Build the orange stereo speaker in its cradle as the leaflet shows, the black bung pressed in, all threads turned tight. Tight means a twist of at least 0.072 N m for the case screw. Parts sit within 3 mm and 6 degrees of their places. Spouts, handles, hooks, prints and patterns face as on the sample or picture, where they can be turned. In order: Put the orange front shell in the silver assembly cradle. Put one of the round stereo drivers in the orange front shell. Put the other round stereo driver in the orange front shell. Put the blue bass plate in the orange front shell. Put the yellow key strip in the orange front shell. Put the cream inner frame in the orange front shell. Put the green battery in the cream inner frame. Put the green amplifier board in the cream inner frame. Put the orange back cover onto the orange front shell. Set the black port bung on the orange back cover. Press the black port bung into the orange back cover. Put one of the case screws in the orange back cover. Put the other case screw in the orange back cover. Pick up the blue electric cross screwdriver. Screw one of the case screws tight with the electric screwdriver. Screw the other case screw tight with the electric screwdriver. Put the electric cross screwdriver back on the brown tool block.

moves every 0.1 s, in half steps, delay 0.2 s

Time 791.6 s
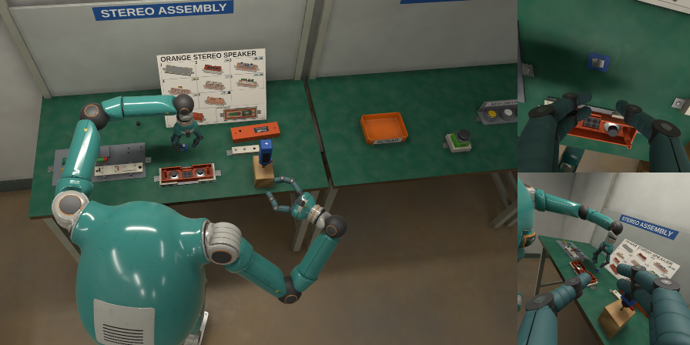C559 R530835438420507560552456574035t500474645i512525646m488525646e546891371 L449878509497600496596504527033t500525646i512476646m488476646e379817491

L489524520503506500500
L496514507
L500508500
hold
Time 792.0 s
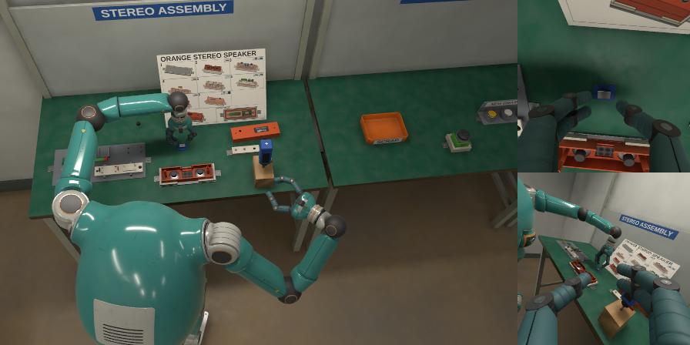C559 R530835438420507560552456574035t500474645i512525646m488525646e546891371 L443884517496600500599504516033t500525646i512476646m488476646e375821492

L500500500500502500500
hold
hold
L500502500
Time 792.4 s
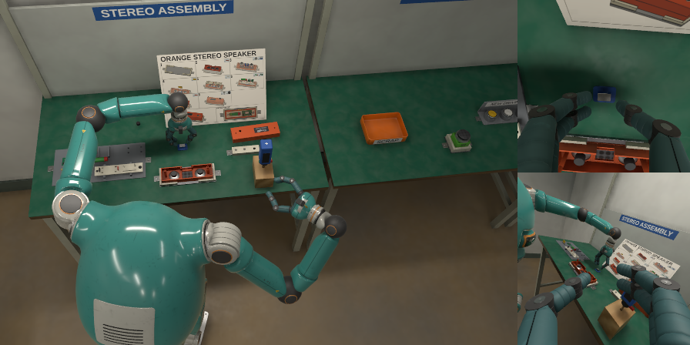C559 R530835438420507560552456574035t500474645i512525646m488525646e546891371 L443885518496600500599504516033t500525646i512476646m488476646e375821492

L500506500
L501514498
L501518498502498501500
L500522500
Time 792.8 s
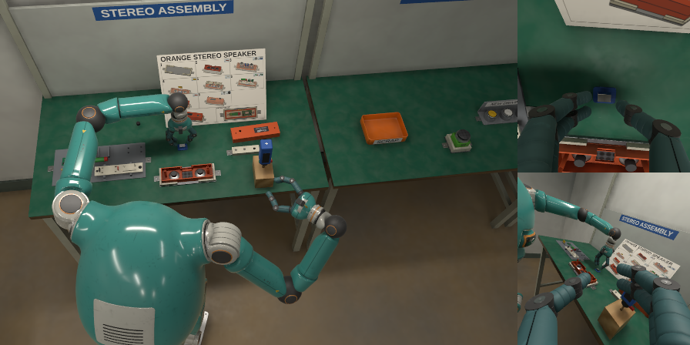C559 R530835438420507560552456574035t500474645i512525646m488525646e546891371 L443886518496600500599504515033t500525646i512476646m488476646e375821492

L500524500500500500500
L500518500
L500510500
L502504501
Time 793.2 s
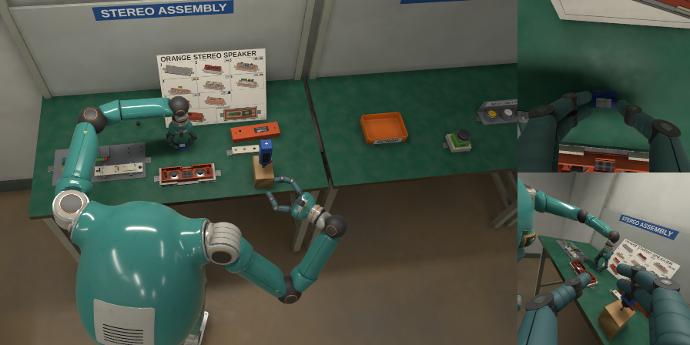C559 R530835438420507560552456574035t500474645i512525646m488525646e546891371 L443890517495600500599504516033t500525646i512476646m488476646e376824492

hold
L500500500
Lt500495500i500504500m500504500
hold
Lt500494500i500504500m500504500
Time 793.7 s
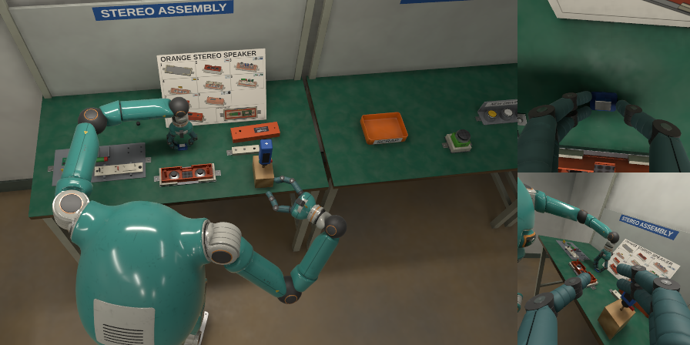C559 R530835438420507560552456574035t500474645i512525646m488525646e546891371 L443891518496600500599504516033t500525646i512476646m488476646e376825492

Lt500494500i500504500m500504500
Lt500495500i500504500m500504500
Lt500494500i500504500m500504500
Lt500499500i500504500m500499500
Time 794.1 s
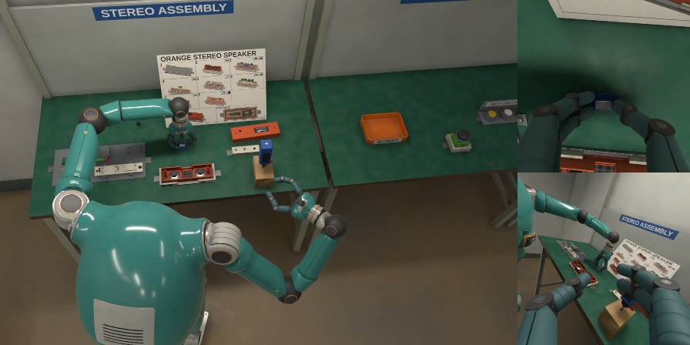C559 R530835438420507560552456574035t500474645i512525646m488525646e546891371 L443891518496600500599504516022t500519646i512480646m488480646e376825492

Lt500498499i500501500m500501500
Lt500494498i500503499m500504499
Lt500491496i500505498m500507498
Lt500493497i500504498m500505498
Li500505498m500506498
Lt500493498
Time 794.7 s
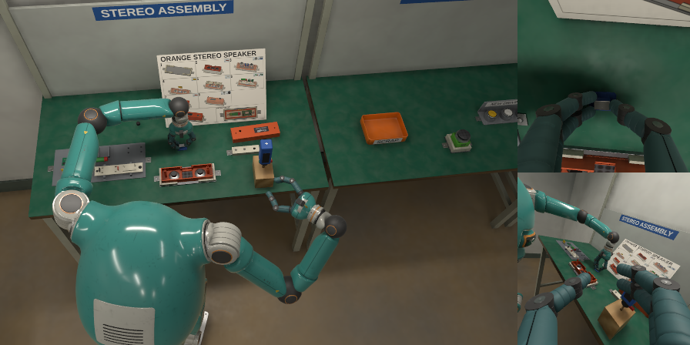C559 R530835438420507560552456574035t500474645i512525646m488525646e546891371 L443891518496600500599504516017t500516646i512483647m488482647e376824492

hold
hold
L500496500t500492497
L501488498
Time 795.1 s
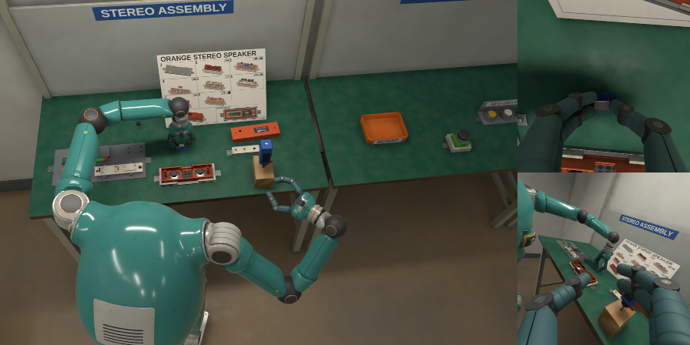C559 R530835438420507560552456574035t500474645i512525646m488525646e546891371 L443891518496600500599504516016t500516646i512483646m488482646e376825492

L502476494i500505499
L503466487
L504456473m500507499
L507450459500502500500t500492497i500506498m500507498e498462496
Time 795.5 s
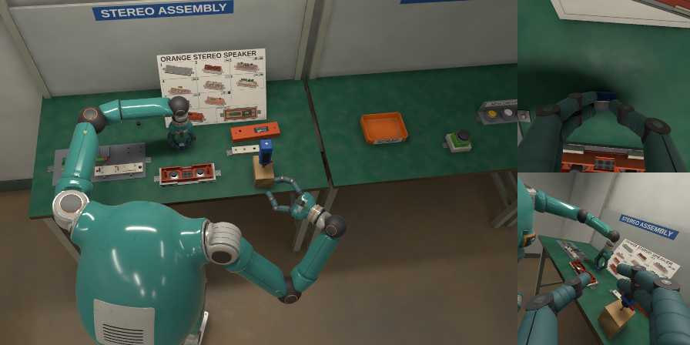C559 R530835438420507560552456574035t500474645i512525646m488525646e546891371 L444889517496600500599504516016t500515646i512483646m488482646e376823492

L513454443
L516466427
L518480419500502500500t500491497
L519494417i500506498
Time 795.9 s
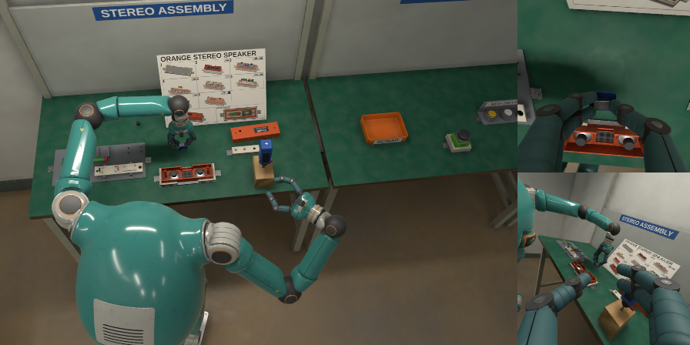C559 R530835438420507560552456574035t500474645i512525646m488525646e546891371 L446879508496600501599504515016t500515646i512483646m488482647e375816491

L518510424m500507498
L514520436
L510528456
L506528474
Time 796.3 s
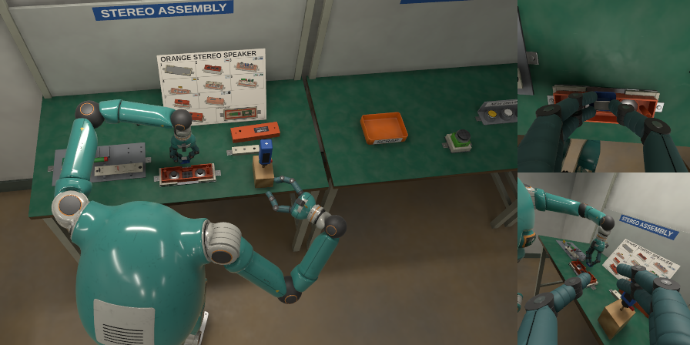C559 R530835438420507560552456574035t500474645i512525646m488525646e546891371 L450877491496600501599504514016t500515646i512483646m488482647e377814491

L502522488
L500512497498502499500
L500506500
hold
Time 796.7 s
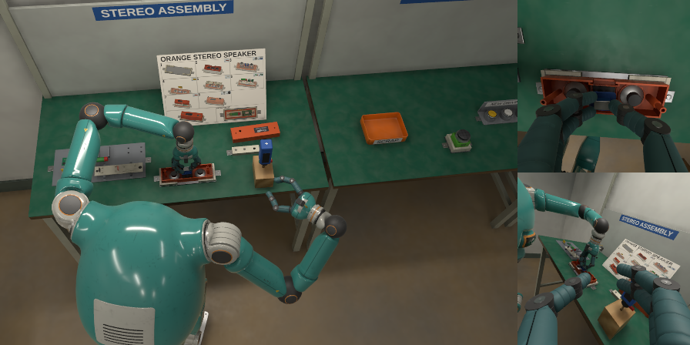C559 R530835438420507560552456574035t500474645i512525646m488525646e546891371 L452882484496600501599504514016t500515646i512483646m488482647e380816491

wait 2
L502500501
L502502501500502503500
L502508501500504503500
L502512501
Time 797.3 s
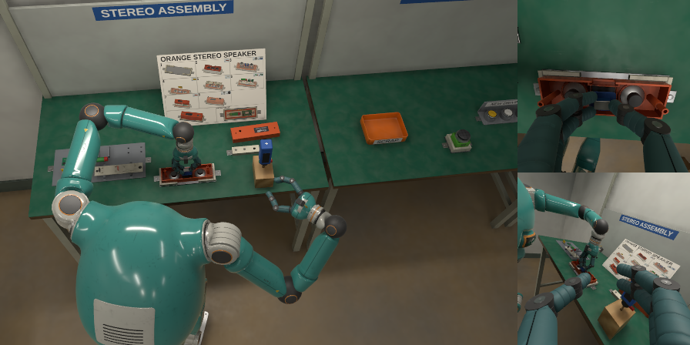C559 R530835438420507560552456574035t500474645i512525646m488525646e546891371 L452883484497600500599503513016t500515646i512483646m488482647e379817491

L500516500
L500518500
L500518500
L500514500
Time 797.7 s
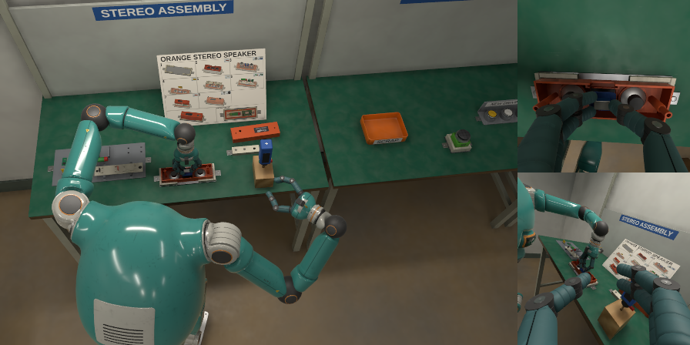C559 R530835438420507560552456574035t500474645i512525646m488525646e546891371 L452886485496600500599504512016t500515646i512483646m488482647e380818491

L500510500
L500506500
hold
hold
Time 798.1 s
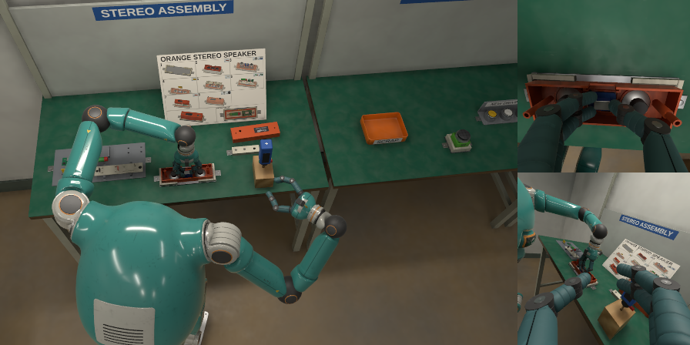C559 R530835438420507560552456574035t500474645i512525646m488525646e546891371 L452889485495600500599505512016t500515646i512483646m488482647e381820492

Lt500496498i500503499m500504499
Lt500499500i500501500m500501500
Lt500502500i500498500m500498500
Lt500503500i500497500m500497500
Lt500504500i500496500m500496500
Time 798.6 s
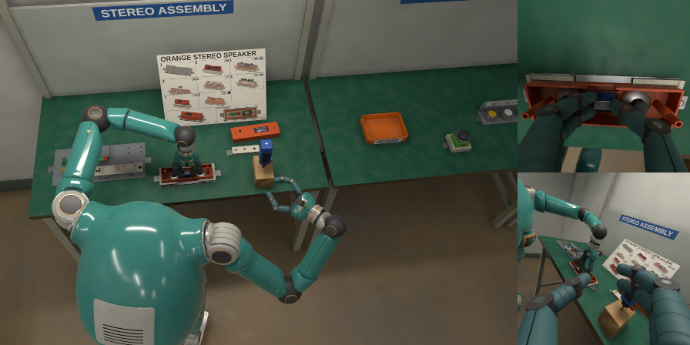C559 R530835438420507560552456574035t500474645i512525646m488525646e546891371 L452889485496600500599504512017t500516646i512482647m488481647e381820492

hold
Lt500504500i500499500m500499500
Li500501500m500501500
hold
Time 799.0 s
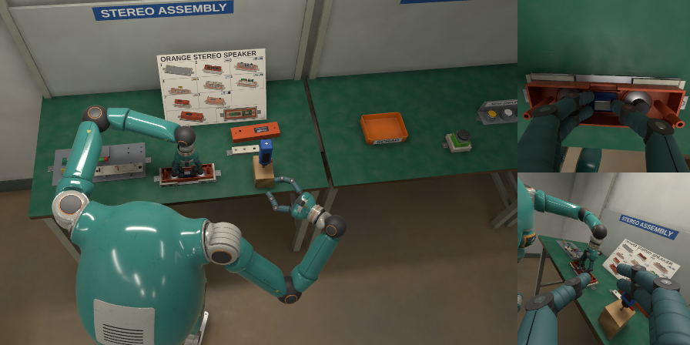C559 R530835438420507560552456574035t500474645i512525646m488525646e546891371 L452889485495600500599504512023t500518646i512479647m488478647e381820492

Lt500503500
hold
Lt500501500i500499500
hold
L500498500
L500492500
L500482500
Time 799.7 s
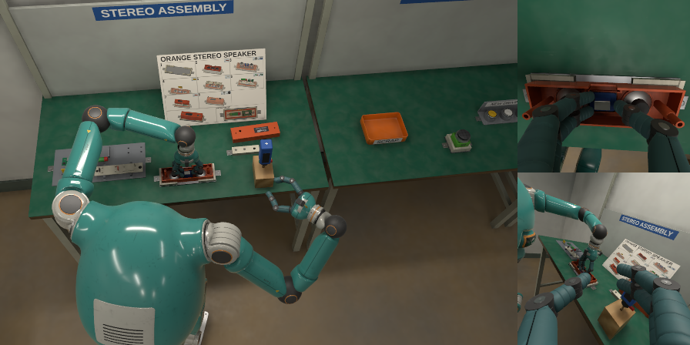C559 R530835438420507560552456574035t500474645i512525646m488525646e546891371 L452889485495600500599504512026t500522645i512479647m488479647e381820492

L500470500
L493462499500498500500
L482458500500494500500
L463462501500486500500t500495500i500505500m500506500
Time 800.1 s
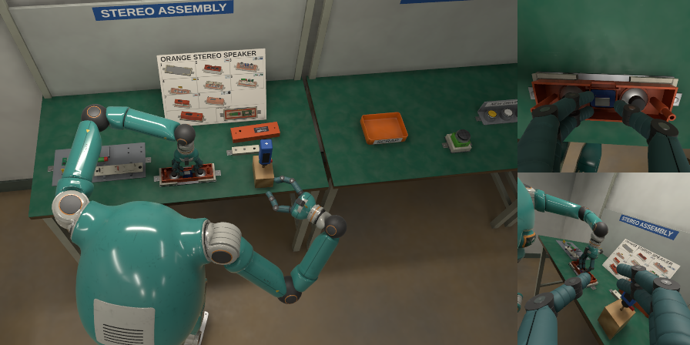C559 R530835438420507560552456574035t500474645i512525646m488525646e546891371 L452885485496600501599504512027t500523646i512479647m488479647e380818491

L442472501499478502500e441472496
L425484500499470502500t500495500i500505500e427478494
L415494500500466500500t500497499i500502499m500503499
L412500500500464500500t500493498i500505498m500506498
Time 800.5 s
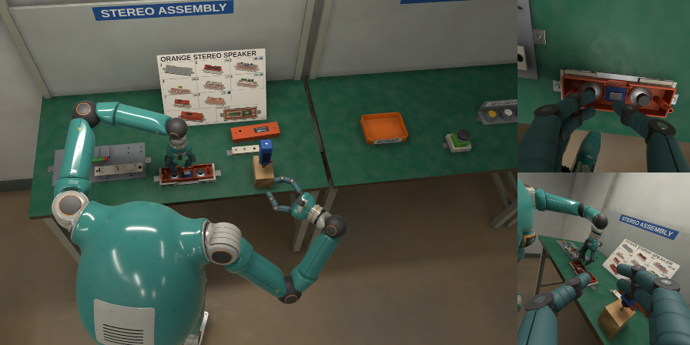C559 R530835438420507560552456574035t500474645i512525646m488525646e546891371 L444877485496600500598504522020t500519646i512482647m488483647e372813491

L409502500499464502500t500498499i500502499m500502499
L409500500499464502500t500495498i500504499m500505499
L409500500499464502500t500502501i500499501m500498501
L410500499499464502500m500497501
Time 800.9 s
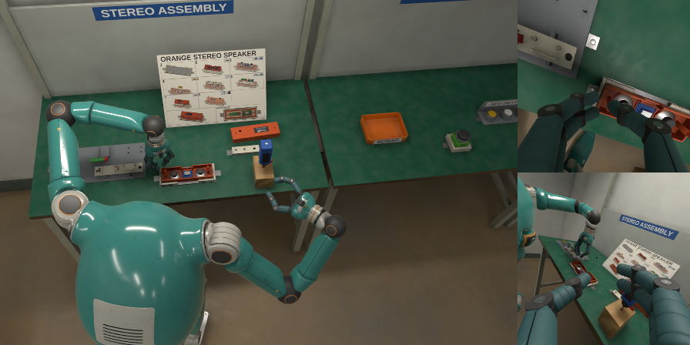C559 R530835438420507560552456574035t500474645i512525646m488525646e546891371 L425877484496600499588504547010t500514644i512486645m488487646e352811487

L412500500499464502500t500503502e412490453
L411500502499464502500
L411498502499464502500
L409500500502464501500
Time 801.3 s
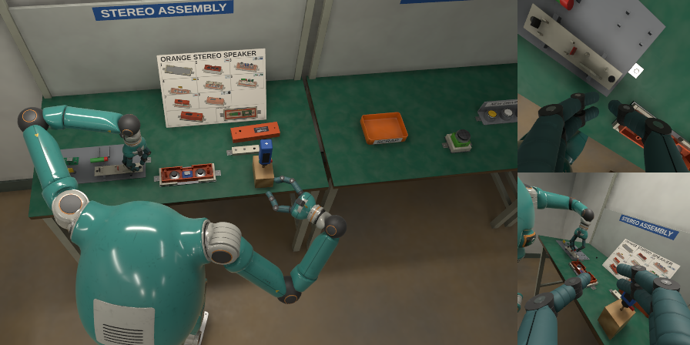C559 R530835438420507560552456574035t500474645i512525646m488525646e546891371 L405877484497600497572504569012t500515645i512486646m488486646e332810478

L409500500502464501500
L411500502499466502500
L411500502499464502500
L411500502500464500500
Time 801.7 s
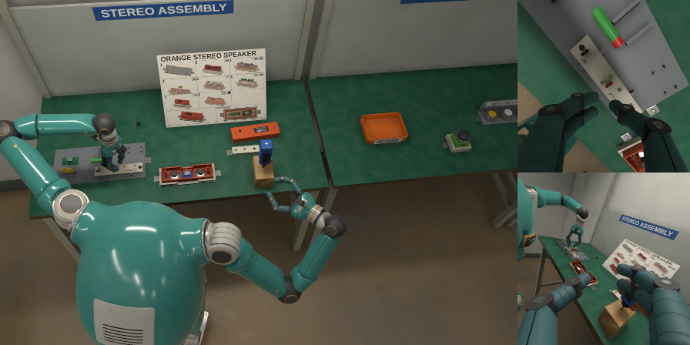C559 R530835438420507560552456574035t500474645i512525646m488525646e546891371 L385876484497600497550504586013t500516646i512486646m488485646e315810463

L410500499500464500500
L412500500499464502500
L411500502499464502500
L412502503500466500500
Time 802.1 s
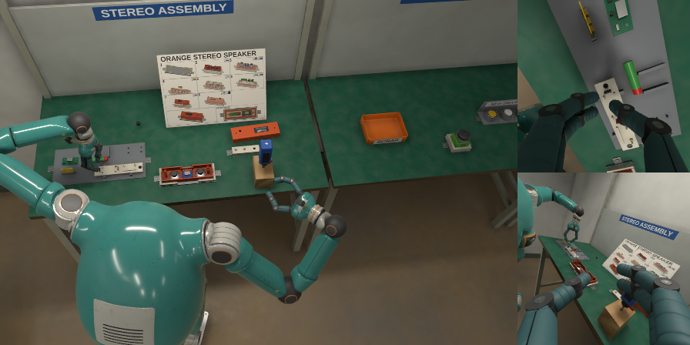C559 R530835438420507560552456574035t500474645i512525646m488525646e546891371 L365877483499600496525504597013t500516646i512486646m488485646e303810445

L415506503502466501500
L428510500500472503500
L446514500499478502500e491504467
L466516500500486500500
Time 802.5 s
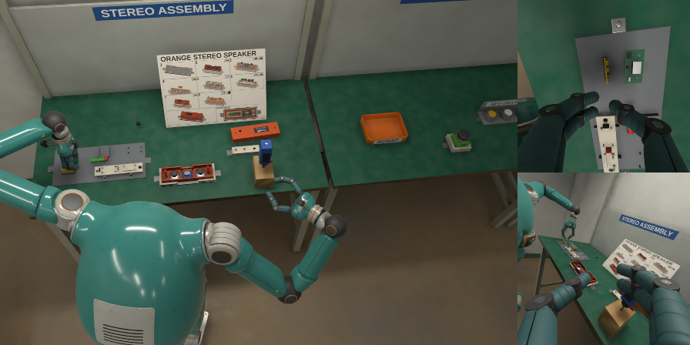C559 R530835438420507560552456574035t500474645i512525646m488525646e546891371 L345877483500600495498505600013t500516646i512486646m488485646e298808429

L485512503
L496508499
hold
hold
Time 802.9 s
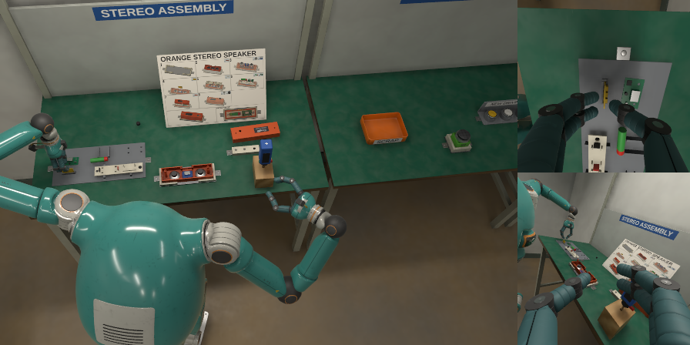C559 R530835438420507560552456574035t500474645i512525646m488525646e546891371 L337880483500600495487505599013t500516646i512486646m488485646e297809424

hold
L502502501
L500506503500498500500
L500514503
L502520501
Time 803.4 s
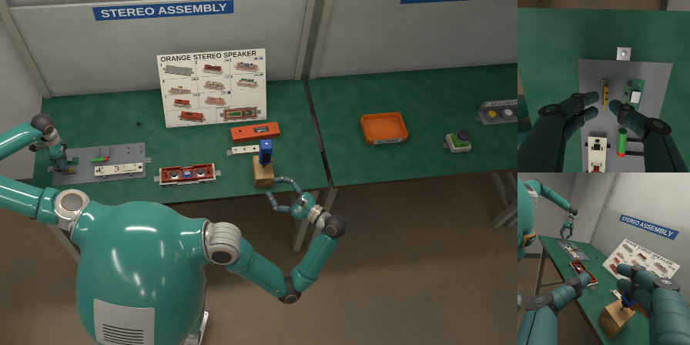C559 R530835438420507560552456574035t500474645i512525646m488525646e546891371 L337881483500600495487505599013t500516646i512486646m488485646e297809424

L500524500
L500524500
L500518500
L500510500
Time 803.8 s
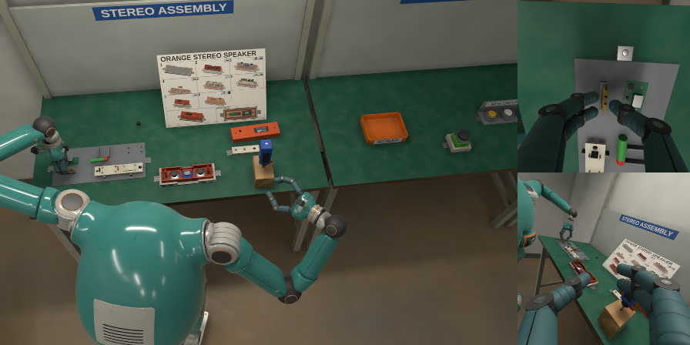C559 R530835438420507560552456574035t500474645i512525646m488525646e546891371 L337885483500600495486505599013t500516646i512486646m488485646e297809425

hold
hold
L500500500t500495500i500503500m500504500
Li500504500
Lt500494500i500504500m500505500
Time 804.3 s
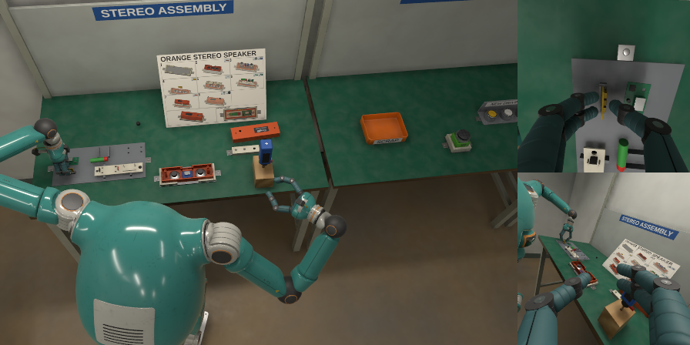C559 R530835438420507560552456574035t500474645i512525646m488525646e546891371 L337887483500600495486505599013t500516646i512486646m488485646e297809426

Lt500494500i500504500m500505500
Lt500494500i500504500m500505500
Li500504500m500505500
Lt500498499i500501500m500501500
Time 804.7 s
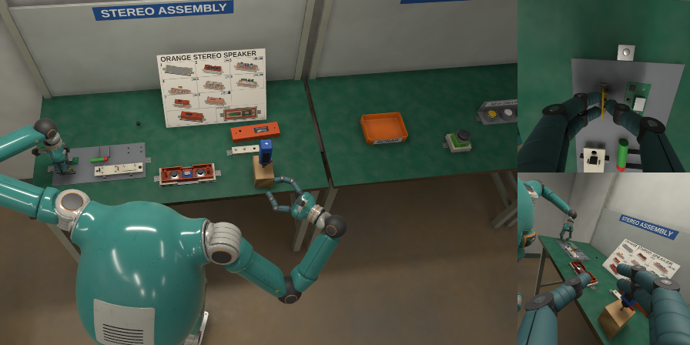C559 R530835438420507560552456574035t500474645i512525646m488525646e546891371 L337887484500600495486505599002t500509646i512490646m488490647e297809426

Lt500494497i500503499m500504498
Lt500489494i500507497m500508496
Lt500486493i500509496m500511495
Lm500510495
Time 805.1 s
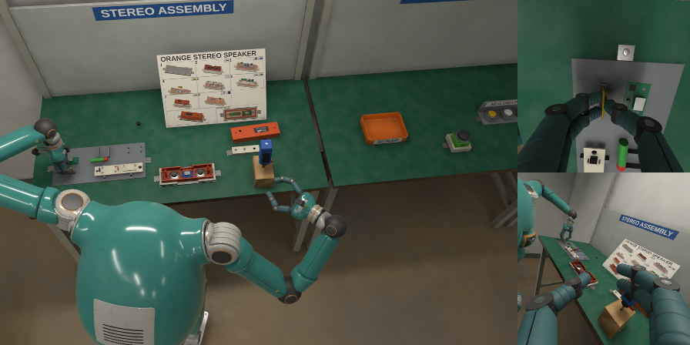C559 R530835438420507560552456574035t500474645i512525646m488525646e546891371 L337887484500600495486505599000t500507646i512491647m488491647e297809426

Li500510496
hold
Lm500510496
hold
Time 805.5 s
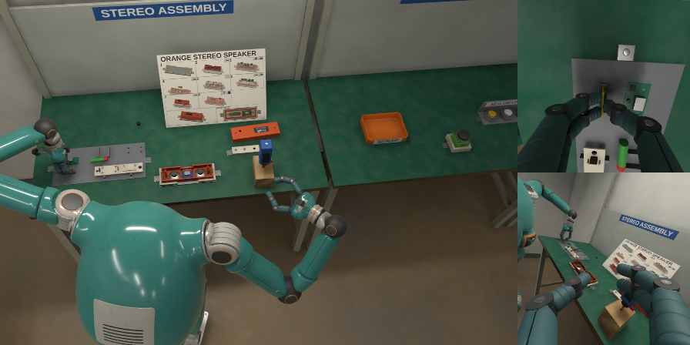C559 R530835438420507560552456574035t500474645i512525646m488525646e546891371 L337887483500600495486505599000t500506645i512492646m488492646e297809426

hold
L500494500
L503486500
L508474499
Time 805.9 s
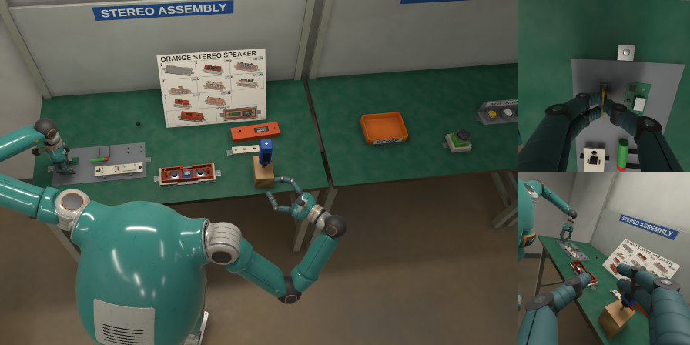C559 R530835438420507560552456574035t500474645i512525646m488525646e546891371 L337887483500600495486505599000t500506645i512492646m488492647e297809426

L518462500
L537452502
L559450504
L577460504
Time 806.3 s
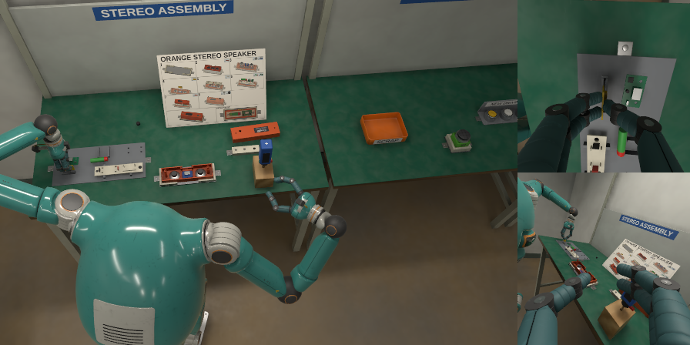C559 R530835438420507560552456574035t500474645i512525646m488525646e546891371 L340880483500600495486505599000t500506645i512492646m488492647e297809426

L590474504
L598488503
L603496504
L604500506e551496592
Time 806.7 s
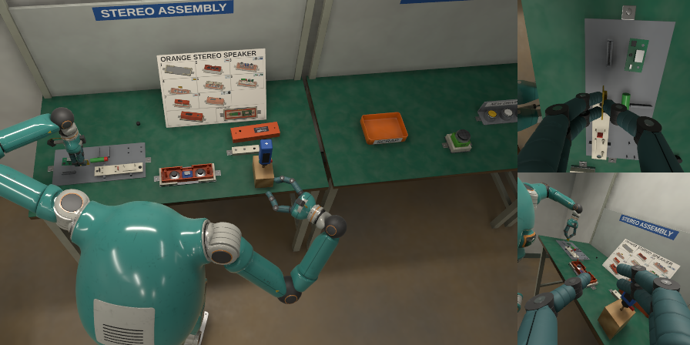C559 R530835438420507560552456574035t500474645i512525646m488525646e546891371 L358873485500600495486504599000t500506645i512492646m488492647e300809437

L604502506
L604500506
L603500504498500499500
L603500504
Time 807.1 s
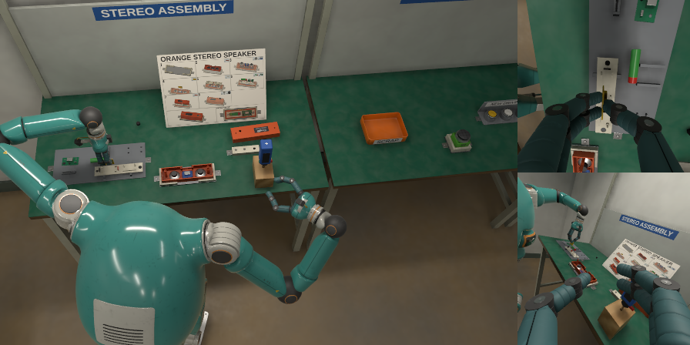C559 R530835438420507560552456574035t500474645i512525646m488525646e546891371 L381873486500600496486504599000t500506645i512492646m488492647e310809457

L604500506e588496570
L604500506
L603500504
L603500504
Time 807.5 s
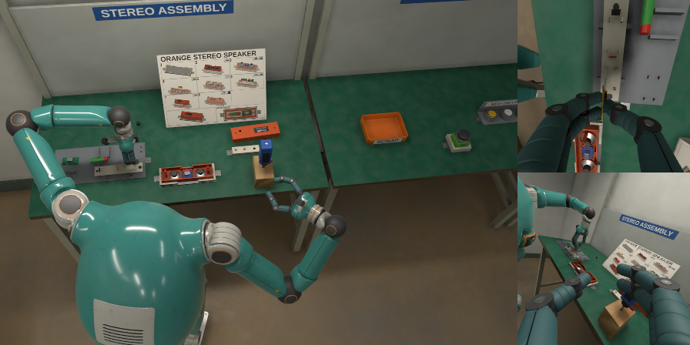C559 R530835438420507560552456574035t500474645i512525646m488525646e546891371 L404873488500600495486505599000t500506645i512492646m488492647e328809475

L604500506
L606500504e600498530
L603502504e602496521
L594508505
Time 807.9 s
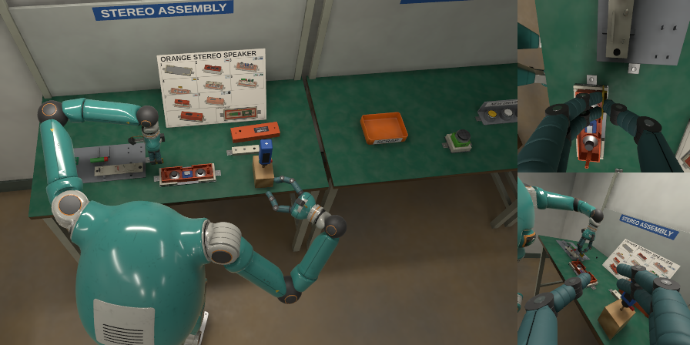C559 R530835438420507560552456574035t500474645i512525646m488525646e546891371 L427873489500600495486505599000t500506645i512492646m488492647e349809486

L583516503
L560522503
L537526502
L517522501
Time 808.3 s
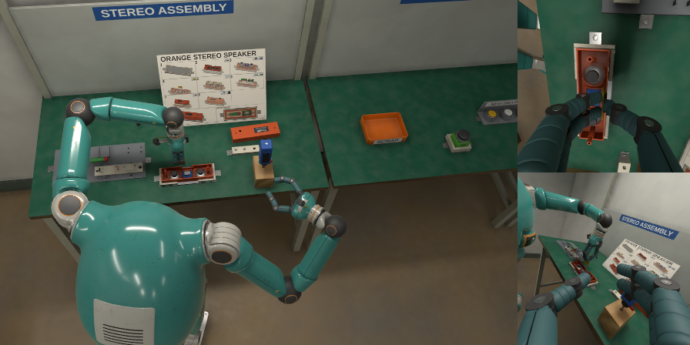C559 R530835438420507560552456574035t500474645i512525646m488525646e546891371 L447875490500600495486505599000t500506645i512492646m488492647e370810490

L504514501t500488494i500510495m500511495
hold
hold
hold
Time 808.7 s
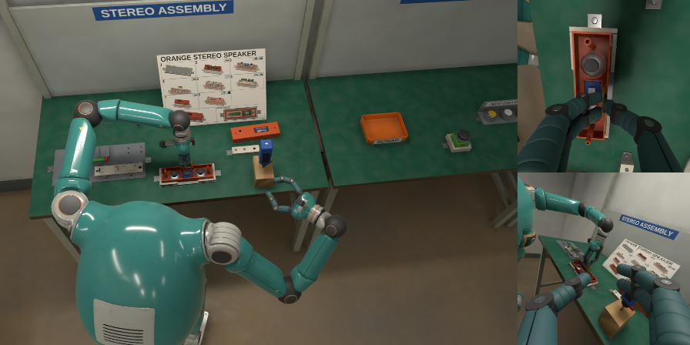C559 R530835438420507560552456574035t500474645i512525646m488525646e546891371 L450879490500600495486505599000t500506645i512492646m488492646e375813491

L500500497504502501500
L500502497509502502500
L501506498509500502500
L501508498506498502500
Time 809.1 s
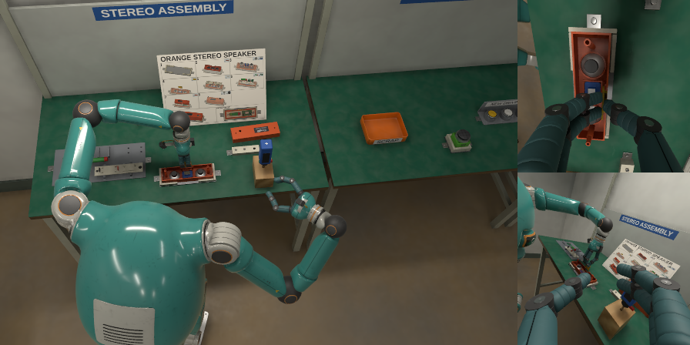C559 R530835438420507560552456574035t500474645i512525646m488525646e546891371 L450879490500600497487503599000t500506645i512492646m488492646e375813491

L501508498504500501500
L501508498
hold
hold
